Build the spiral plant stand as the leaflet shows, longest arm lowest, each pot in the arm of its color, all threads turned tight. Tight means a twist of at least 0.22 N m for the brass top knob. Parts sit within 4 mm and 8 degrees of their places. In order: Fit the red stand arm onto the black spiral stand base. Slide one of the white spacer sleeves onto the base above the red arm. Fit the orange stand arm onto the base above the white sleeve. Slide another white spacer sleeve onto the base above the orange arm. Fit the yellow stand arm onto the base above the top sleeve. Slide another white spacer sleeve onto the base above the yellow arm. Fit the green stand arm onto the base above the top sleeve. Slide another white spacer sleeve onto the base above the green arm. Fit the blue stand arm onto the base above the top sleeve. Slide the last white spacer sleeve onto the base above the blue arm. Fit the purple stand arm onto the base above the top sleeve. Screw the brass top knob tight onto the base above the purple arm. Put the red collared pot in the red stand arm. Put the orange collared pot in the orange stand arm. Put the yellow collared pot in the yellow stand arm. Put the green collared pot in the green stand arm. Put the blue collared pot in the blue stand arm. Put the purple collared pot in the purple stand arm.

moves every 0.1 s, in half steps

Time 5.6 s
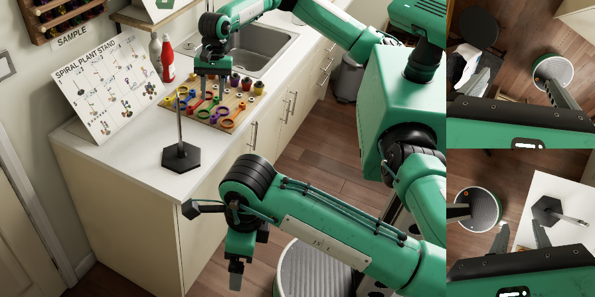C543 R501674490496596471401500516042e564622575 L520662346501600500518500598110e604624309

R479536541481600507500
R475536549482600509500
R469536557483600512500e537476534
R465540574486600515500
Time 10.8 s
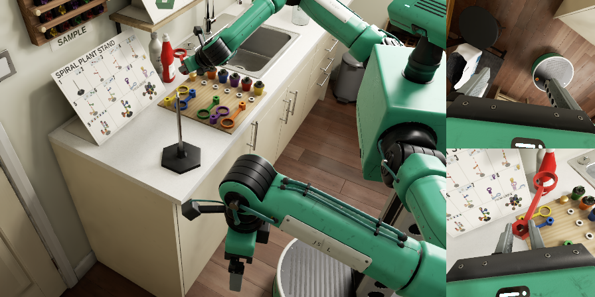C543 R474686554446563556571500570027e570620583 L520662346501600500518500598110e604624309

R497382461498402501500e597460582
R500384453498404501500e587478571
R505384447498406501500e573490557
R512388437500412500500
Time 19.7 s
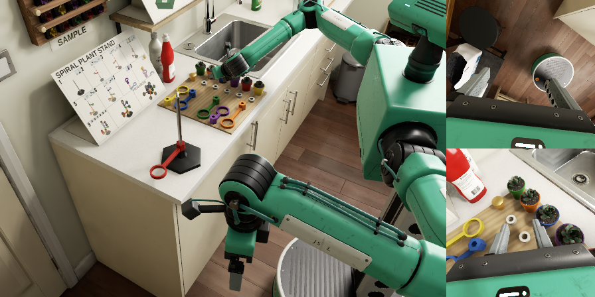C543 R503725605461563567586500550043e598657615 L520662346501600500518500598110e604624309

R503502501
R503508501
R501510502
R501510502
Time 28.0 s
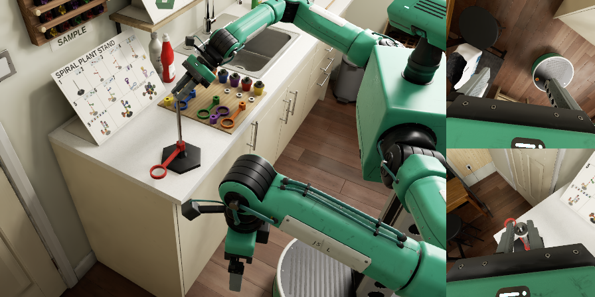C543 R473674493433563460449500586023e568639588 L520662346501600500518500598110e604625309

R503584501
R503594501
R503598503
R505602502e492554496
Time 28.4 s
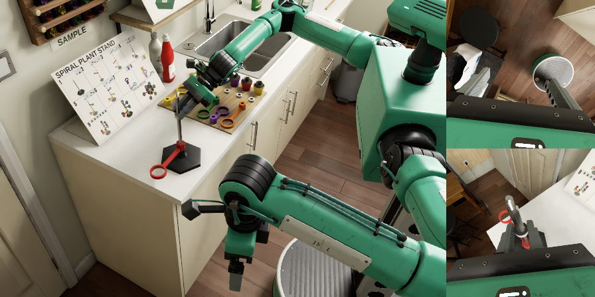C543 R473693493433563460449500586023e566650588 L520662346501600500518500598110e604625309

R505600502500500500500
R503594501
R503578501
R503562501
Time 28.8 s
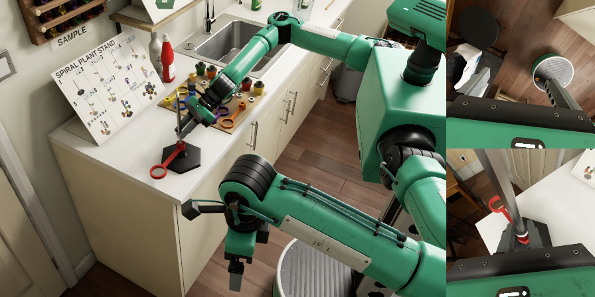C543 R473714494434563460449500586023e565662588 L520662346501600500518500598110e604625310

R503540501
R503522501e495508491
R504508501e495500493
hold
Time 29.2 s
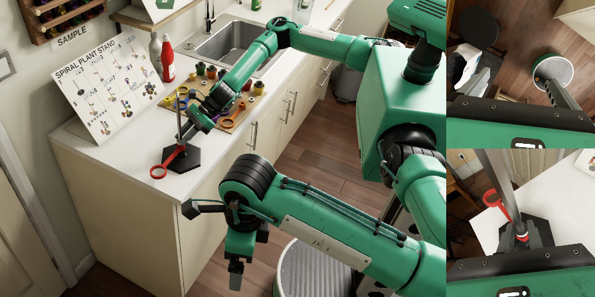C543 R473722493433563460449500586023e565665587 L520662346501600500518500598110e604625309

hold
hold
R503500503500500500516
hold
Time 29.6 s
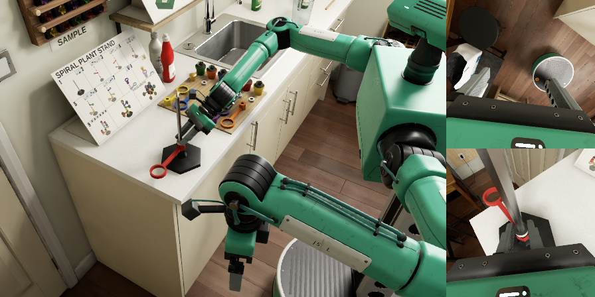C543 R473722494433563460449500586034e565665587 L520662346501600500518500598110e604625309

hold
hold
R503496503
R513490508
R528482518500504500500
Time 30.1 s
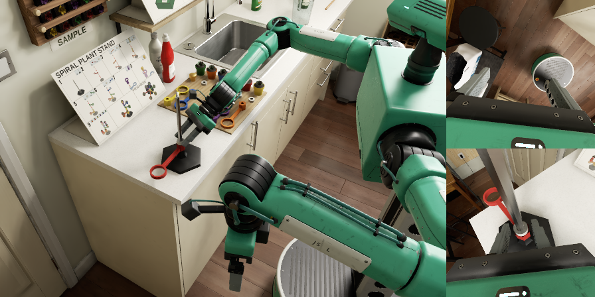C543 R474722494433563460449500586039e566665588 L520663346501600500518500598110e604625309

R549476542501520497500
R571474564501540497508e542512547
R585482585501566497500e539524539
R591490595501588496500e521526518
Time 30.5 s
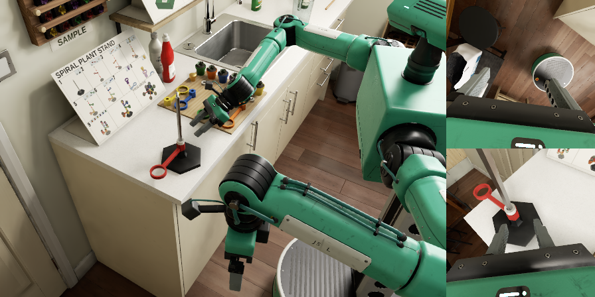C543 R487718506426565481474500597047e574668596 L520662346501600500518500598110e604625309

R593492596499600496500e501522497
R595490594499604496500e488522485
R597486589499604496500e473498471
R598486586500604494500e463456468
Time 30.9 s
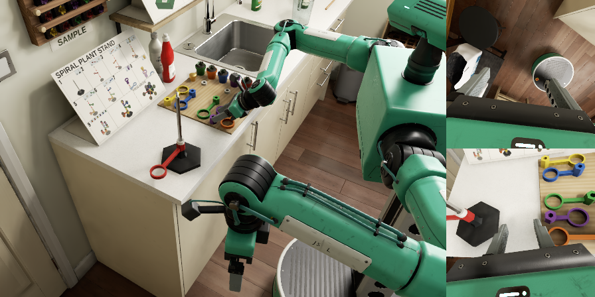C543 R508716525434567533545501589047e573671595 L520663346501600500518500598110e604625309

R590494598500602494500e474434481
R579508610499596496500e497434503
R567526623499586496500e515436518 Le496496501
R555536625497576497500e526436527
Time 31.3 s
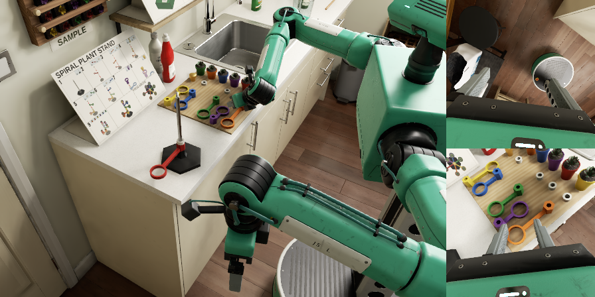C543 R523716543465569564588501548047e572657595 L520662346501600500518500598110e604625309

R541542617497564499500e528450526
R530538604497552499500e531480527
R520528576499536498500e526500525
R514520546499520498500e516508516
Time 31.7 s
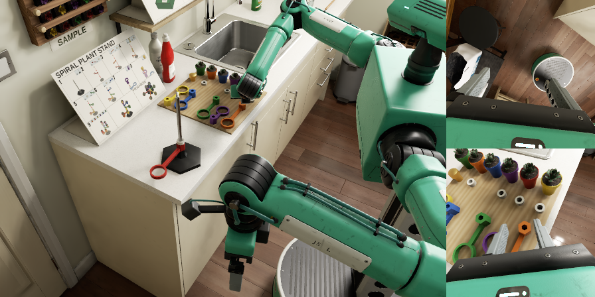C543 R531725567497570571600500504047e579651601 L520662346501600500518500598110e604625309

R507508521500510500500
hold
R501498502
hold
hold
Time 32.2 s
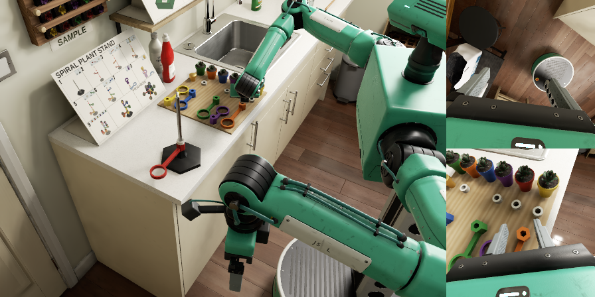C543 R532726570500570571600500500047e580652602 L520662346501600500518500598110e604625309

hold
R503508501
R503520501
R503536501
R502546499
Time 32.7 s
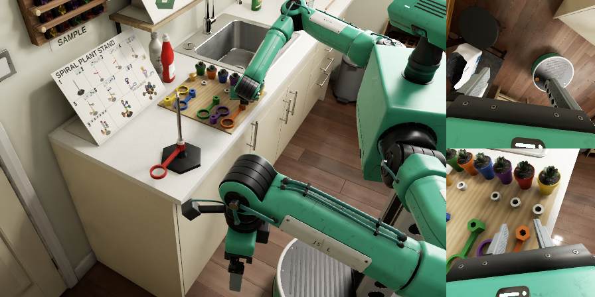C543 R532730570500570571600500500047e579654602 L520662346501600500518500598110e604625309

R503540501
R503526501
R503512501
hold
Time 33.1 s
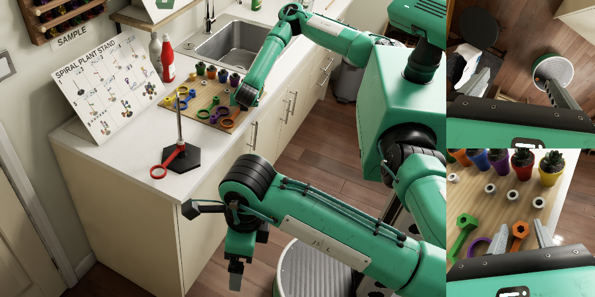C543 R532737570500570571600500500047e578658601 L520662346501600500518500598110e604625309

hold
R503498501498500501460
R503500501498500501460
R503500501500500500465
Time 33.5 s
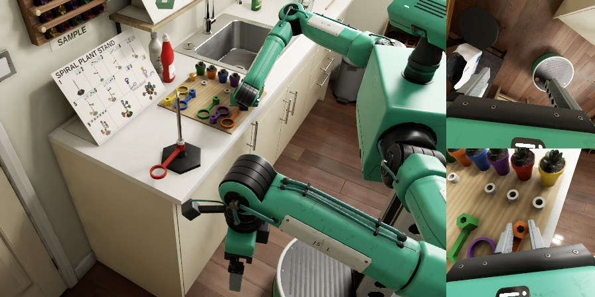C543 R532737570500571571600500500027e578658601 L520662346501600500518500598110e604625309

hold
R503498501
R503484501
R499466498500498500500
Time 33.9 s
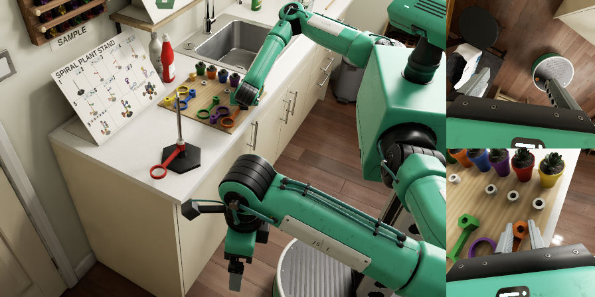C543 R532735570500570571600500500027e578657601 L520663346501600500518500598110e604625309

R488438483500490500500
R473416467500480500500e490454489
R459406449500470500500e479442476
R448406436500462500500e473436465
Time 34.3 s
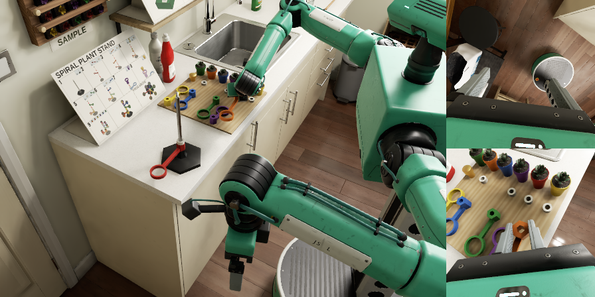C543 R524718562488571570599499517027e577648599 L520662346501600500518500598110e604625309

R441408428501458502500e472418457
R439412424501456502500e476422456
R440414421500456500500e478438457
R441416423498458501500e482454460
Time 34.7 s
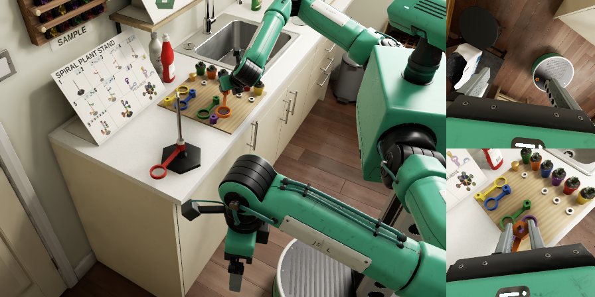C543 R513702547469570564590499544027e571633590 L520663346501600500518500598110e604625309

R441414423498460501500e484456461
R440414421500462500500e483458459
R440414421500464500500e481462454
R442414421499466503500e484464455
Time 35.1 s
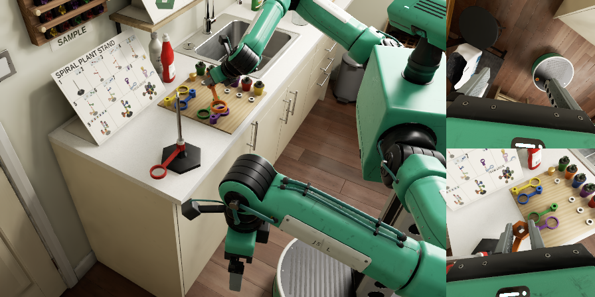C543 R497682528452571552572499569027e568624581 L520663346501600500518500598110e604625309

R442414421499470503500e483466453
R443414423498472501500e481470447
R442422419500474500500e479474440
R438432414501474502500e474480433
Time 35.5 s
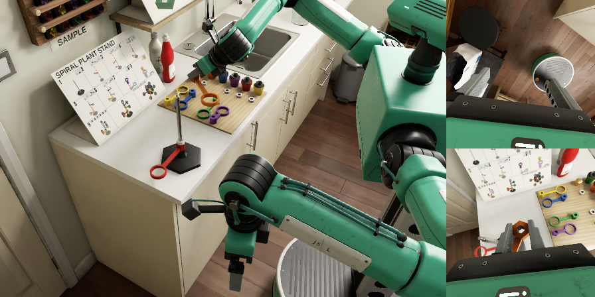C543 R484665511443571541557499582027e564617570 L520662346501600500518500598110e604625309

R440456413501478502500
R444480420499484503500
R459502443498490501500
R475510466
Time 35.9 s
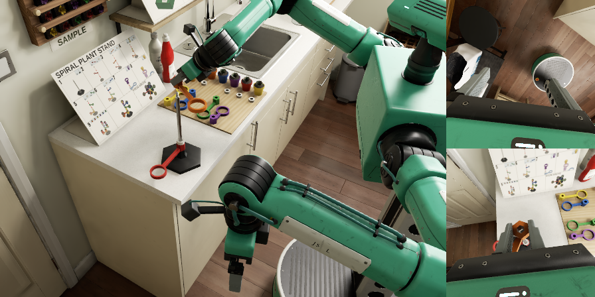C543 R473662496439571534548499588027e558617557 L520663346501600500518500598110e604625309

R492508488
hold
hold
hold
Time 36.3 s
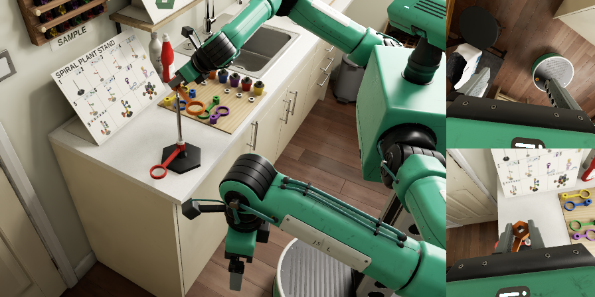C543 R472662495438571534548500588027e557618555 L520662346501600500518500598110e604625309

R505506502501500502500
R505512502
R503518503
R503522503
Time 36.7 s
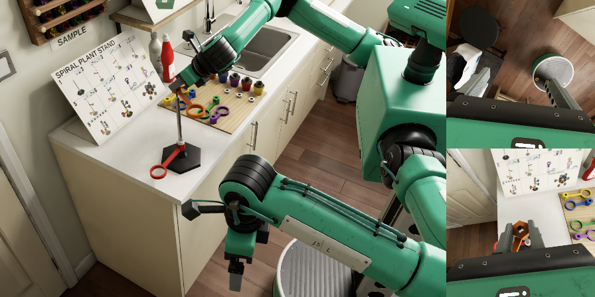C543 R472666495438570534548500588027e556619555 L520662346501600500518500598110e604625309

R503534501
R503546501
R503568501
R503588501e483542495
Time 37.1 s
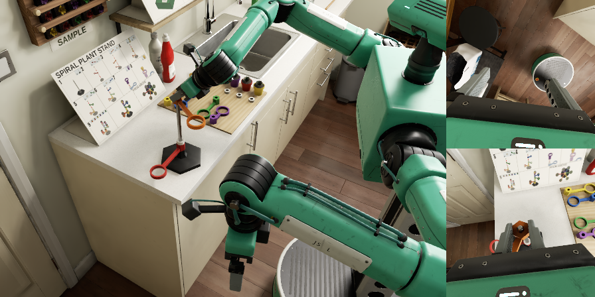C543 R472678495438570534548500588027e554624556 L520662346501600500518500598110e604625309

R503600501e483546493
R503606501e482552491
R503610501e481558490
R503608501
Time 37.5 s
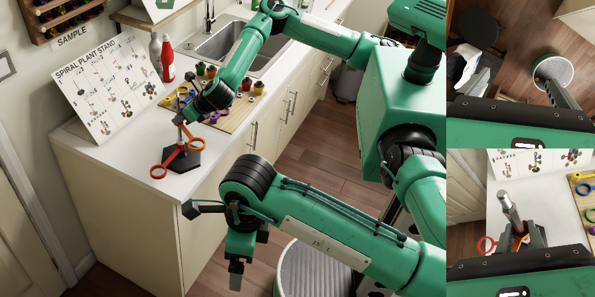C543 R472698495438570534548500588027e551634555 L520662346501600500518500598110e604625309

R503594501
R503576501
R503550501
R503528501
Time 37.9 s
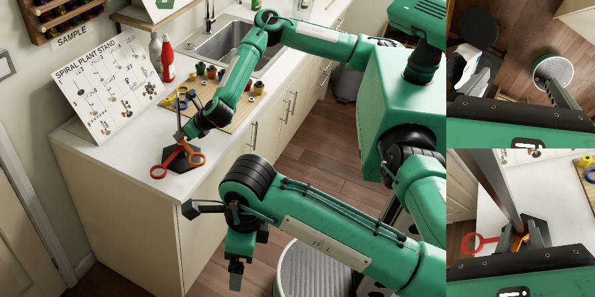C543 R472716495438570535548500588027e549644553 L520662346501600500518500598110e604625309

R503510501
hold
R503500501
hold
R503500501500500500516
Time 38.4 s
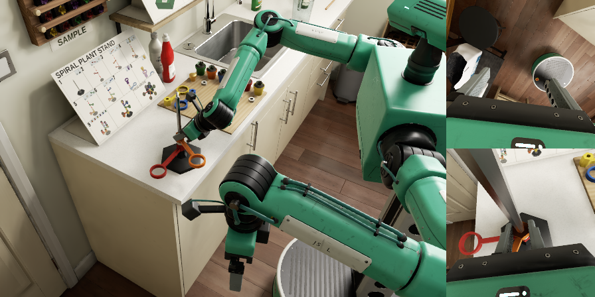C543 R472716495438570535548500588027e548645553 L520662346501600500518500598110e604625309

hold
hold
hold
R504494501
R514488497
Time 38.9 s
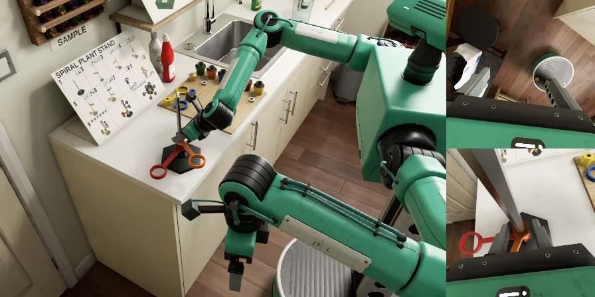C543 R473716495438570535548500588043e548645553 L520662346501600500518500598110e604625309

R528478490
R550462486500502500500e504470501
R571452490500504500500e508460504
R577464515500510500500
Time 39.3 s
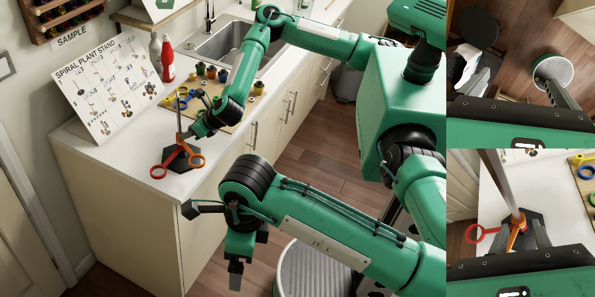C543 R482710492438570535549500587043e550639554 L520662346501600500518500598110e604625309

R576486547500516500500
R563512584499522498500
R556532610499526498500
R550542624500530500500e528518573
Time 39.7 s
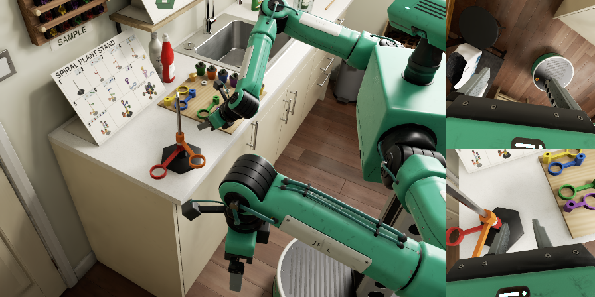C543 R496711507444570543561500579043e554639566 L520662346501600500518500598110e604625309

R549538627500532500500e532516572
R549530627500536500500e535516568
R549524627500540500500e539516569
R550520631499544498500e542518566
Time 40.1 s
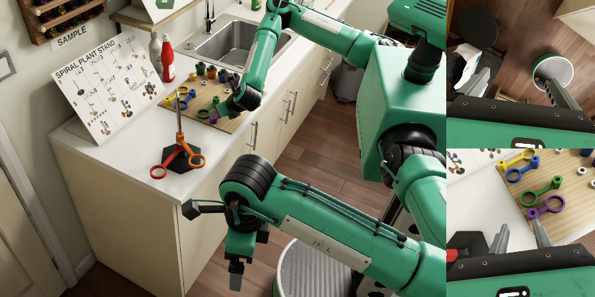C543 R505717530454570554577501564043e562642581 L520662346501600500518500598110e604625309

R550516631499546498500e547516566
R552516630502544499500e550514565
R552518628502544499500e554516564
R551522626500542500500e557514560
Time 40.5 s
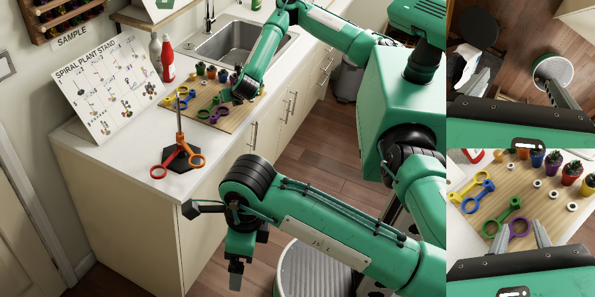C543 R517722560477570567595500533043e574645596 L520662346501600500518500598110e604625309

R550526624500540500500
R547524615500536500500
R543524604500532500500
R531516576500522500500
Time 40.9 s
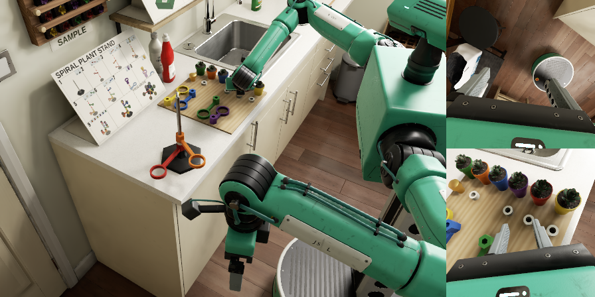C543 R527727585496571571600500506043e587648607 L520662346501600500518500598110e604625309

R521510548500514500500e520502514
R510504522
hold
hold
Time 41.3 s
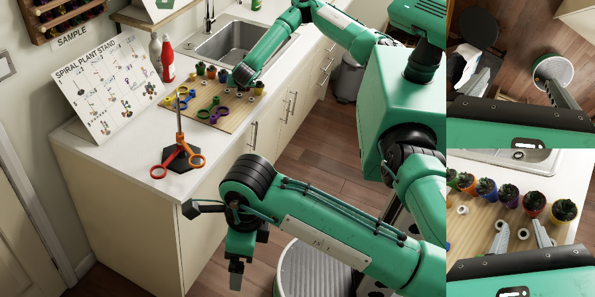C543 R529729591500571571600500500043e590649609 L520662346501600500518500598110e604625309

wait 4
R502498499
hold
hold
hold
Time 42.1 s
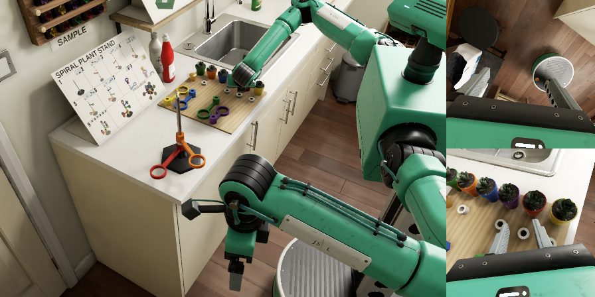C543 R529729591500571571600500500043e590649609 L520662346501600500518500598110e604625309

R503508501
R503520501
R503536501
R501544502
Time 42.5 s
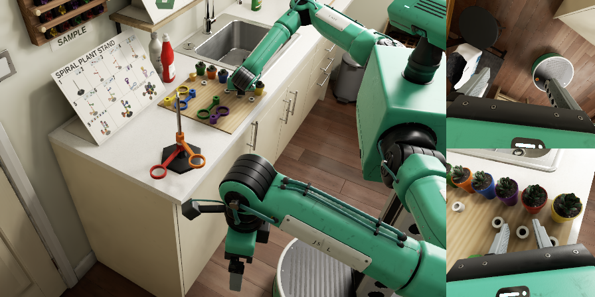C543 R529734591500571571600500500043e589651609 L520662346501600500518500598110e604625309

R502540499
R502526499
R503512501
hold
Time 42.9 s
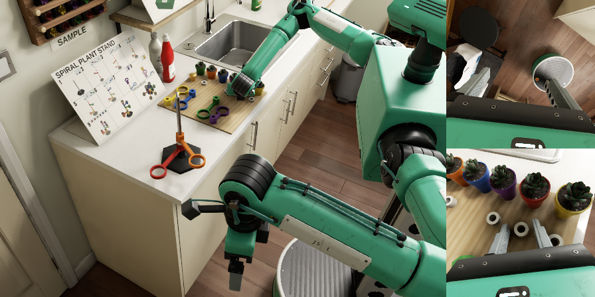C543 R529740591500570571600500500043e587654608 L520662346501600500518500598110e604625309

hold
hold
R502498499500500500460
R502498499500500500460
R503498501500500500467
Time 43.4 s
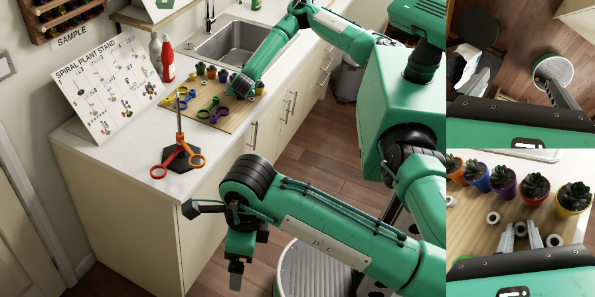C543 R529739591500570571600500500024e587654608 L520662346501600500518500598110e604625309

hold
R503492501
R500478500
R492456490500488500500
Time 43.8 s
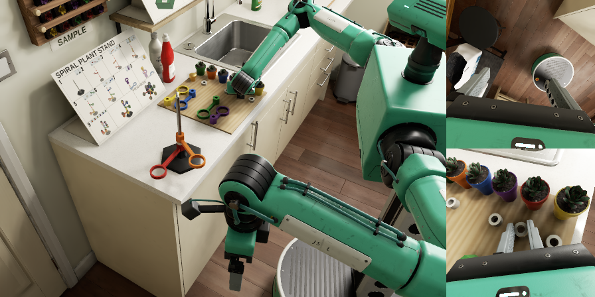C543 R529736591500571571600500501024e588653608 L520662346501600500518500598110e604625309

R482432472500470500500e507460502
R468416450500450500500e506448498
R453412432500430500500e511446500
R444414418500418500500e513452500
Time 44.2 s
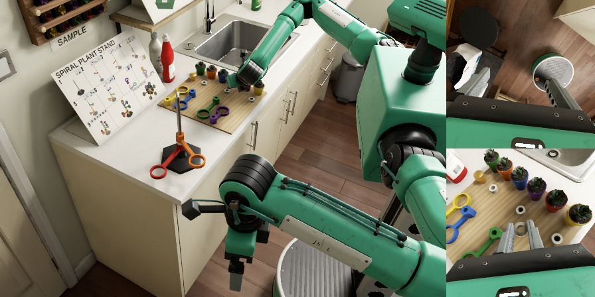C543 R520719579471571565591499541024e590644609 L520662346501600500518500598110e604625309

R440418409501410502500e518456502
R441422404501408502500e524462507
R443422404498410501500e525464506
R446422402498414501500e523466505
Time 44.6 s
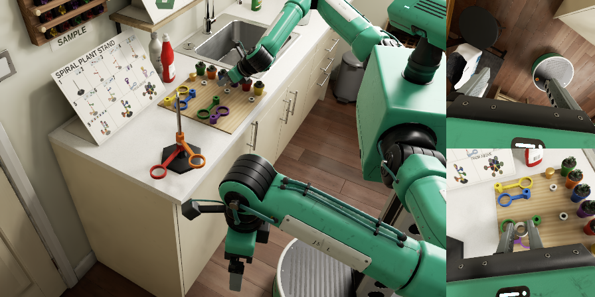C543 R509705561441571539554499584024e594634610 L520662346501600500518500598110e604625309

R449422403498418501500e517466500
R449418403498422501500
R452416405498428501500
R455414408498436501500
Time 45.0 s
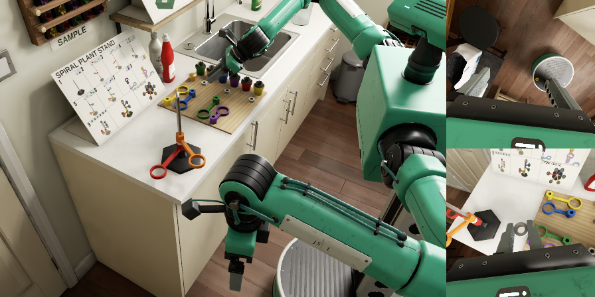C543 R496686538430571497495499600024e596627608 L520662346501600500518500598110e604625309

R456414412498444501500e476460468
R456414412498448501500e467460461
R458416411500452500500
R457430407500454500500
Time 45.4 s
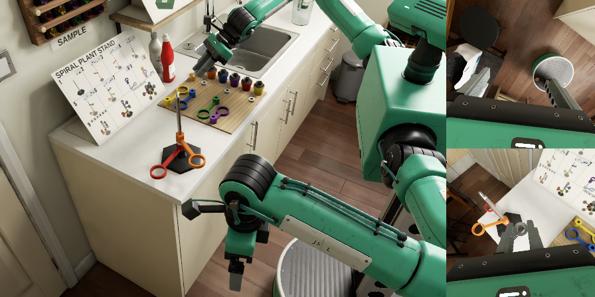C543 R486668519436571471459500591024e590619601 L520662346501600500518500598110e604625309

R451446398500452500500
R451468396498454501500
R453492404498460501500
R465506423499470503500
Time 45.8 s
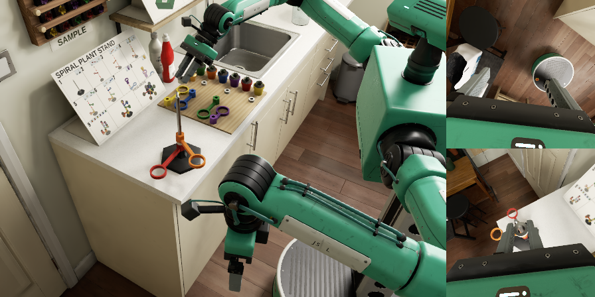C543 R475664498449571452433501574024e574623589 L520663346501600500518500598110e604625309

R478508449499482503500
R491504475501490502500
R500502494
R503500501
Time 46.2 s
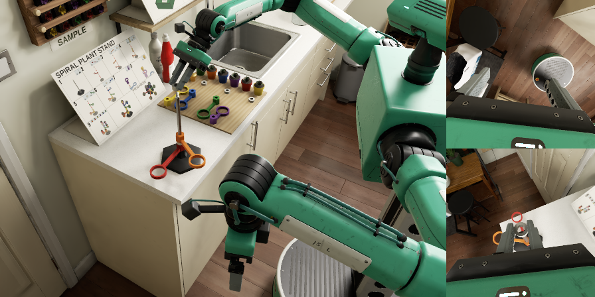C543 R473665493451571449428500569024e569627584 L520662346501600500518500598110e604625309

hold
hold
R503506503e499500498
R505512502e497502499
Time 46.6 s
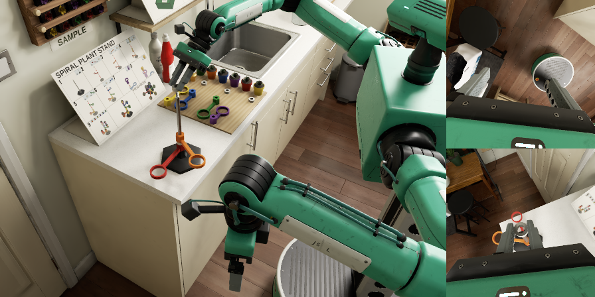C543 R473666493451571449428500569024e568627584 L520663346501600500518500598110e604625309

R505514502498500501500e498506501
R503518503
R503530503
R503540501
